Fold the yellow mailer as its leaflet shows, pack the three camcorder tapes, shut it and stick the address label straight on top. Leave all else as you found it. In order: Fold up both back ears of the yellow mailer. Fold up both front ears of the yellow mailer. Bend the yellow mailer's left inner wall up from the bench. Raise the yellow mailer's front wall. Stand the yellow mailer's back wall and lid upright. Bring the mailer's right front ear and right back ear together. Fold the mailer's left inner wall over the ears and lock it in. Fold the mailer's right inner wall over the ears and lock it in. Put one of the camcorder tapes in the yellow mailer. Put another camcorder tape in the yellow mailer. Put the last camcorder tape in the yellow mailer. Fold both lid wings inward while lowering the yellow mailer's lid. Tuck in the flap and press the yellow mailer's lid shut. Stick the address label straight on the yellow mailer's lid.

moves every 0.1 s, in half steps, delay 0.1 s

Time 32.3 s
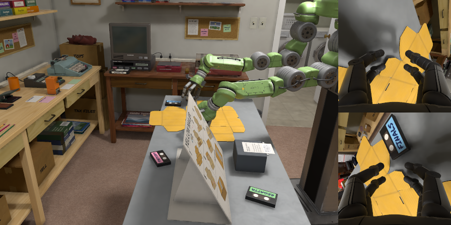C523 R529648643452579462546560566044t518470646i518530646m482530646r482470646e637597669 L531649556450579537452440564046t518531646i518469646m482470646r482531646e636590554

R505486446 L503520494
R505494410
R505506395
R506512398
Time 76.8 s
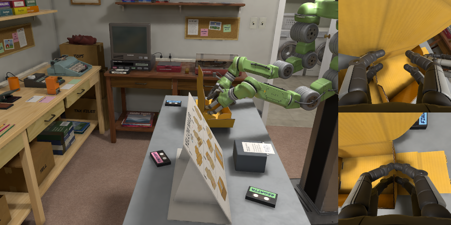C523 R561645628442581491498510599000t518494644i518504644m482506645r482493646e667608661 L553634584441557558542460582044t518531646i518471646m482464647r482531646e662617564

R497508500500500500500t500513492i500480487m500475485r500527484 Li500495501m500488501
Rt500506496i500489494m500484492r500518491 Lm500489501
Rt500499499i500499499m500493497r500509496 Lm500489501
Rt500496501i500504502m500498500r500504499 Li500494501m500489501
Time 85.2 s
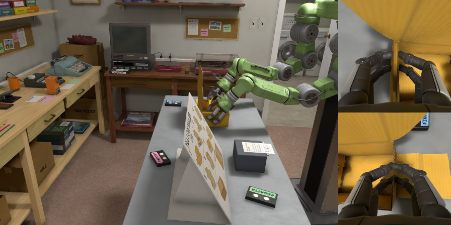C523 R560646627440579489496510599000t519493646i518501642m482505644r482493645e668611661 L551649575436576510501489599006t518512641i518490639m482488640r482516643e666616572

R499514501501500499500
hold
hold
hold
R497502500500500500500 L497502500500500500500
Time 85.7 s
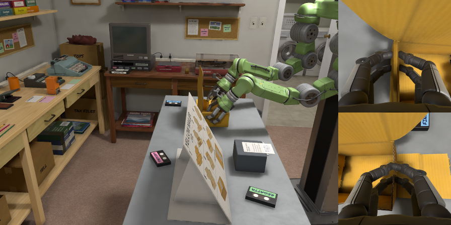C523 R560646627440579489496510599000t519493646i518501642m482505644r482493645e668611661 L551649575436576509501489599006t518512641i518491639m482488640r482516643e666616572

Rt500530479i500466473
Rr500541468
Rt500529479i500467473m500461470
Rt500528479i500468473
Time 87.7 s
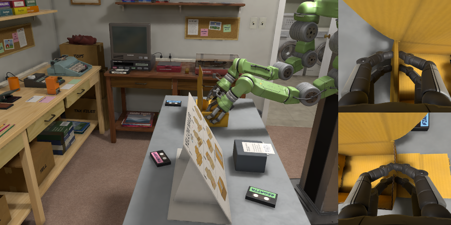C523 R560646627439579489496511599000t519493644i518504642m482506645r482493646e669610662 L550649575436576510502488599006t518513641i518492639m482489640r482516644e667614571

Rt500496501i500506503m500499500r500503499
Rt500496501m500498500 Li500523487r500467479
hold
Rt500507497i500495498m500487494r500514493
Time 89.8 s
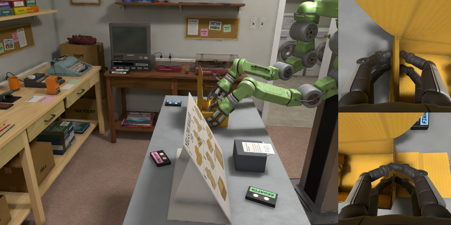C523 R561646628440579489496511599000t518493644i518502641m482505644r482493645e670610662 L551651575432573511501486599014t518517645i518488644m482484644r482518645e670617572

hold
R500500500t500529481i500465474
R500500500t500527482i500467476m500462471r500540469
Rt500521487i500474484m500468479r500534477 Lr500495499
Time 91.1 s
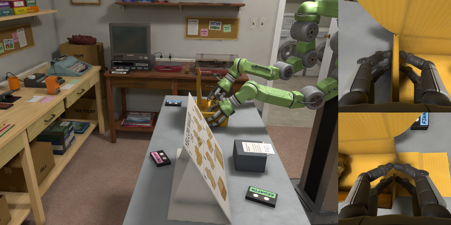C523 R561646628439579490496510599000t519491644i518505644m482507645r482492646e669610662 L550652575426567505501494600010t518515645i518489645m482486645r482513644e672619572

Rt500504499m500492497r500510496 Lt500498500r500496499
Rt500500501i500501501m500497499r500505498 Li500504499
hold
R496504499 L496504499500500500500m500502499
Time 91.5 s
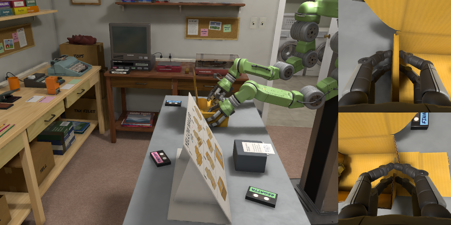C523 R561646628440579490496510599000t519492645i518506644m482507645r482492646e669610662 L550652575426567504501495600009t518514645i518489645m482487645r482513645e672619572

Rm500496499
R496504499500500500500 Lt500498500i500505499m500504499r500495499
Rt500501500i500499500 Lt500497500r500497500
R504498501 Lt500497499m500502500
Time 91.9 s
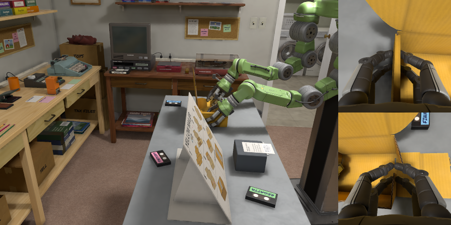C523 R561646627440579490497510599000t519492645i518506645m482507646r482492646e669610662 L550653574428569504501495600007t518513645i518491645m482488644r482511645e672619572

Rt500504498i500495498m500492497r500509496 L503512503500500508500
R503504503 L503532505499500516500i500504498
R503506503i500495498 L506542505498500517500
Rt500501500i500499500m500496499r500505498 L506546505m500503499r500497499
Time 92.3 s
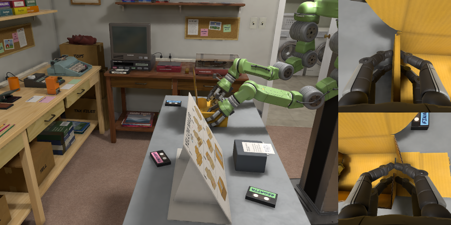C523 R561646628440579490496510599000t519493645i518506645m482507646r482492646e669610662 L550652575425566505501494600007t518513645i518490645m482488645r482511645e673619572

R500508500
hold
L506546503499498513500
hold
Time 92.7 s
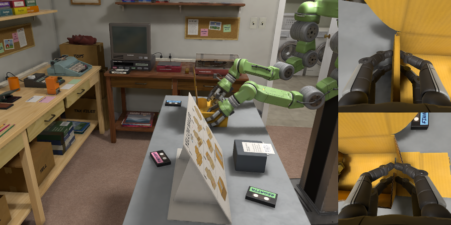C523 R561646627439579490496510599000t519492645i518506645m482507646r482492646e669610662 L549652575425566506502493600007t518512645i518490645m482488645r482510645e672619572

hold
Lt500495498i500509496m500507497r500493497
Rt500502500 L507546504495498512500t500485493i500523488m500521489r500479489
Ri500498500 L507546504484498512500t500475486i500536476m500535478r500466477
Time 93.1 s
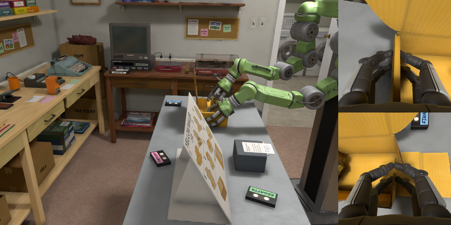C523 R562646627439579490497510599000t519492646i518506645m482507646r482492646e669610662 L549652575425566505502494600004t518511645i518491645m482489644r482509644e672619572

L507548507474500511500t501473483i500539471m500538473r500463473
Ri500497499 L508550509467498513500i500539471m500537474
Rt500503499i500496499 L508552512464494513500
L508552512472492513500t500475484m500534475
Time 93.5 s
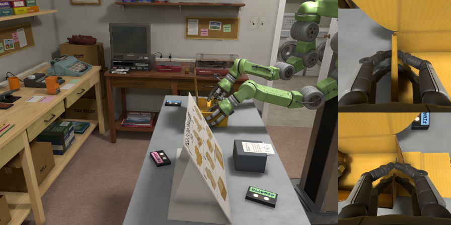C523 R562646627439579490496510599000t519493646i518506646m482507646r482492646e669610662 L549652574425566496506513599003t519510644i518491644m482495643r482514645e672619574

Ri500497499 Lm500531476r500458472
hold
hold
hold
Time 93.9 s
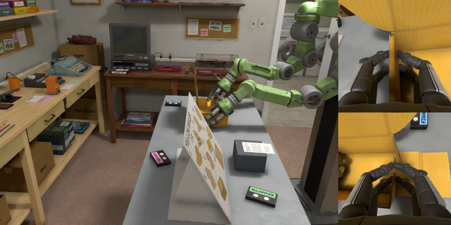C523 R562646628439579490497510599000t519493646i518506646m482507646r482492646e670610662 L549652574425566493507518598003t519509644i518491645m482496643r482515645e672619574

Rr500505498
L508550515508488512500t499479488i500535477m500525482r500462478
L508542512519488512500t499485492i500527484m500517488r500470485
L510534509526488513500t500491495i500520490m500510493r500478490
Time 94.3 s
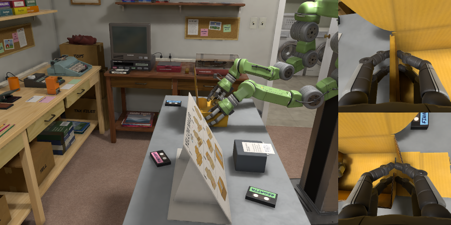C523 R561646627439579490496510599000t519493646i518506646m482507646r482492646e669610662 L549652575426567497506511599003t519509644i518490645m482493644r482513645e672619574

L512522505528490514500t500494497i500516493m500508495r500484493
L510526501519492515500t500496498i500513494m500508495r500489495
L507542501t500496499i500511496m500507497r500492497
L504554501t500497499i500509497m500506498r500494498
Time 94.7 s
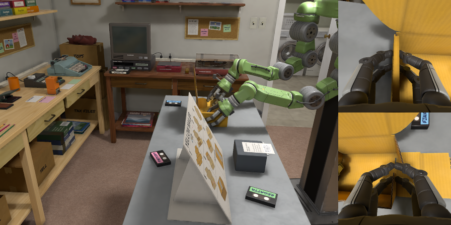C523 R561646628440579490497510599000t519493646i518506646m482507646r482492646e670610662 L549652575425566504501495600005t518511645i518491645m482488644r482509644e673619573

Lt500497499i500508497m500505498r500495498
Lt500497499i500506498r500496499
L506556500t500497499m500504499
Li500505498r500497499
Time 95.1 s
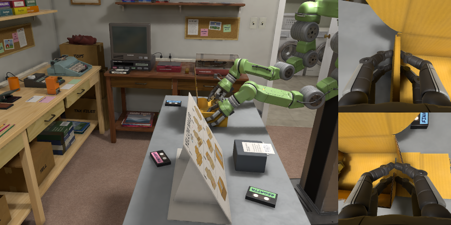C523 R562646628440579490496510599000t519493646i518506646m482507646r482491646e670610662 L549652575425566505501493600006t518513645i518491645m482488645r482510645e672619573

Lt501498499m500503499
Lt501497498m500505498r500496498
R499502499501500514500 Lt501488494i500518490m500517492r500483491
R503498494502500534500 Lt500477487i500532479m500531481r500469480
R503496494502500534500t500501499i500498499m500498499r500504498 Lt500472483i500539471m500538474r500463473
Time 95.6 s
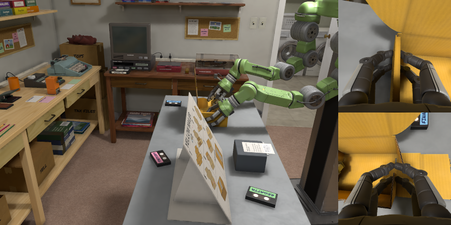C523 R562646627434575490496509599000t519493646i518506646m482507646r482491646e675613663 L549652575425566505501493600005t518512645i518492644m482489644r482509644e672619572

Rt500497500i500503500m500502500r500499500
Rt500494500i500507500m500506500r500496500
R494500500t500494501i500508501m500506500r500495500
Ri500506501r500495500
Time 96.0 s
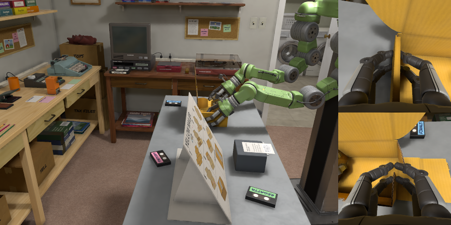C523 R563645627426566491495508600005t519489646i518510646m482510646r482490646e678615664 L549652575425566506501493600003t518511644i518492644m482490644r482508644e672619572

Rr500497500
R497500497t500494500i500506500m500506500r500493500
R498494496t500496500i500503500m500503500r500497500
R504480496t500494500i500506500m500506500r500494500
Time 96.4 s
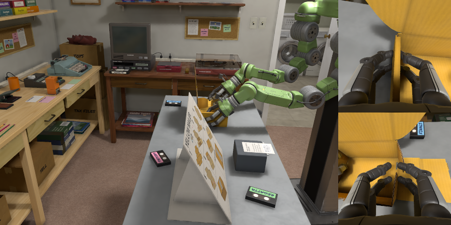C523 R563644627426566491495508600016t519484647i518516646m482516646r482484646e678615664 L549652575425566506501493600003t518511644i518492644m482490644r482508644e672619572

R510466495t500491500i500509500m500509500r500491500
R512452495t500488500i500513500m500513500r500487500 L508548500491500510500
R513446498 L509538502482502508500
R502466504499502489500 L509528505475502507500
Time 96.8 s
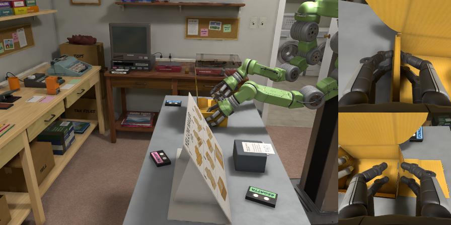C523 R566635626426566491495508600037t519473647i518526647m482526646r482474646e679612664 L549652575426567504502496600003t518511644i518492644m482490644r482509644e672619573

R488498508501504474500 L512516508476500508500
R479514511502504464500 L512514508482498508500
R478518513502504462500 L509512505
R481518512501506463500
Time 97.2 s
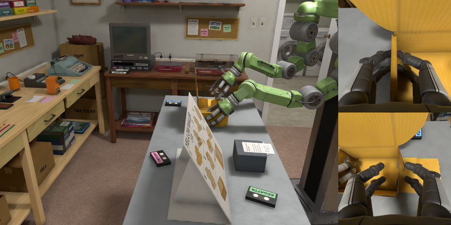C523 R563636627443582493500508600044t519470647i518530647m482530646r482470646e667606660 L550652576426567498505508600003t519509644i518491645m482493643r482511644e673619574

R481520512501506463500
R486534509500504473500
R495552503
R501552487
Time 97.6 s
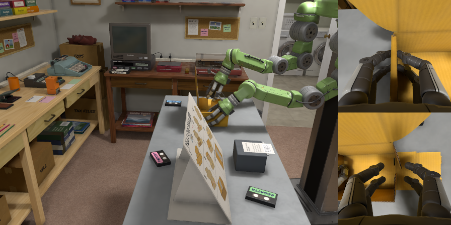C523 R560644629459591495504507600044t519470647i518530647m482530646r482470646e657601658 L550652576426567498505508600003t519509644i518491645m482493643r482511644e673619574

R503534470
R501514466 Lr500460472
R500504473
R501492490
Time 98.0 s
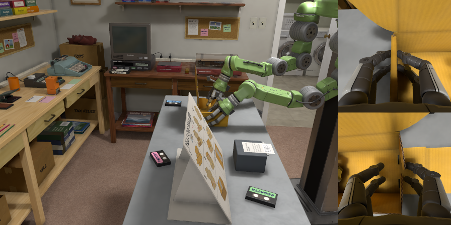C523 R560649623459591495504507600044t519470647i518530647m482530646r482470646e656602656 L550652576425567498505508600003t519509644i518491645m482493643r482511644e673619574

R502478507500500500500
R502458513
R501442511
R498434523497502500500
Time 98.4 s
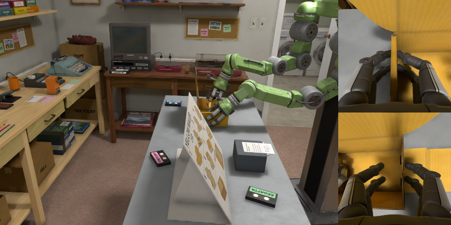C523 R560642623459591495504507600044t519470647i518530647m482530646r482470646e656599656 L550652576425567498505508600003t519509644i518491645m482493643r482511644e673619574

R498438541493504499500
R496458564486510501500
R493482585477516501500
R493498595473518500500
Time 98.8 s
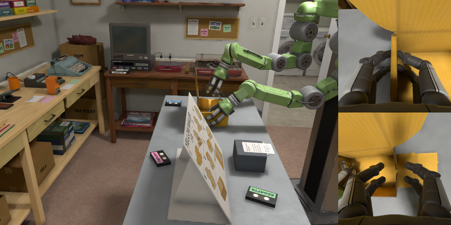C523 R559632633458590490509515598044t519470647i518530647m482530646r482469646e657597662 L550652576425567498505508600003t519509644i518491645m482493643r482511644e673619574

R491500597473518500500
R491502597472518499500
R493502595472518499500
R492514590473518497500e497512540 Le513508504
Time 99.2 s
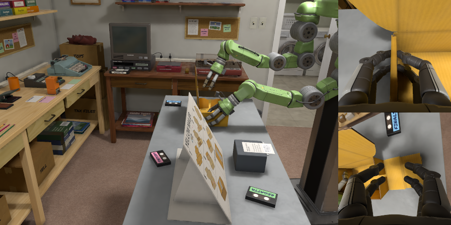C523 R557632656456586476524537590044t519470647i518530647m482530646r482469646e659598671 L550652576425567498505508600003t519509644i518491645m482493643r482511644e673619574

R492528584471518496500
R495552560473516494500
R499578528473516494500
R500580508477516496500
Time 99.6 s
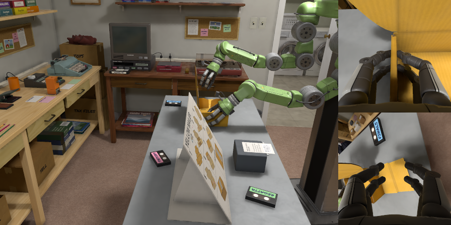C523 R556640668455583465534552578044t519470647i518530647m482530646r482469646e659602677 L550652576425567498505508600003t519509644i518491645m482493643r482511644e673619574

R502566504481512497500
R501542501489508498500
hold
hold
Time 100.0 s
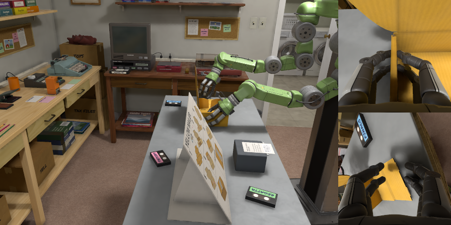C523 R555652668454579459542560569044t519470647i518530647m482530646r482469646e660605678 L550652576425567498505508600003t519509644i518491645m482493643r482511644e673619574

hold
hold
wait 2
R506498503
R506496503
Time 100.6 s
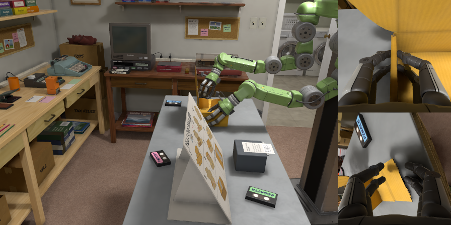C523 R556652668454579459542559569044t519470647i518530647m482530646r482469646e660605678 L550652576426567498505508600003t519509644i518491645m482493643r482511644e673619574

hold
hold
hold
R496504499497496500500
R493504496
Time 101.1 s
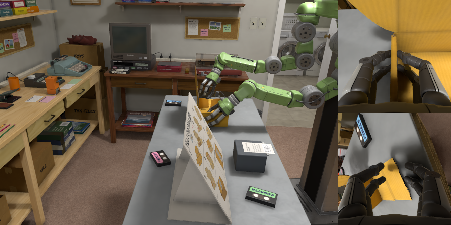C523 R556652668455579458541560569044t519470647i518530647m482530646r482469646e660605678 L550652576425567498505508600003t519509644i518491645m482493643r482511644e673619574

R495502490499496499500
R499500486
R499498486
R501492487
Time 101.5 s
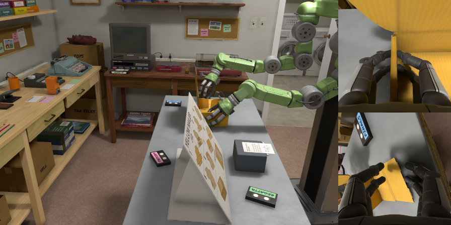C523 R555652666456579457540560569044t519470647i518530647m482532646r482469646e658605678 L550652576426567498505508600003t519509644i518491645m482493643r482511644e673619574

R502470480
R501446472m500496500 L504514504
R502436462m500492500
R503436452m500489500
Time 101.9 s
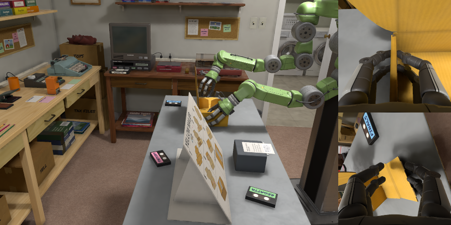C523 R555642662456579458539559570044t519470647i518530647m482538647r482469646e658601677 L550652576426567498505508600003t519509644i518490645m482492643r482511644e673619574

R502440440m500488499
R501442436m500490499
R499446432m500493499
R499450426
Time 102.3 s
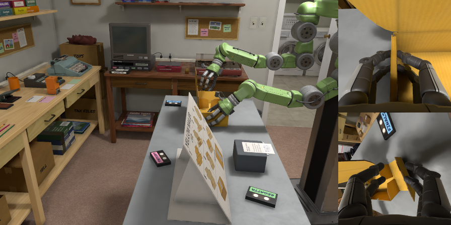C523 R555631650456579458540560570044t519470647i518530647m482529646r482469646e658597673 L550652576426567498505508600003t519509644i518490645m482492643r482511644e673619574

R500462419
R501474412m500498500e491496471 Le513508504
R499494411
R500508425m500501501
